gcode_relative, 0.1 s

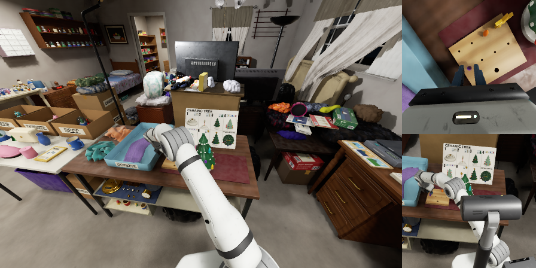R 715 272 68, 24 -24 -94, -70 -71 1, 23. Camera 11 138 715, 81 -12 -57, -14 -99 0

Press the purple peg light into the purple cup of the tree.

G91 G1 X0.0 Y0.0 Z-5.0
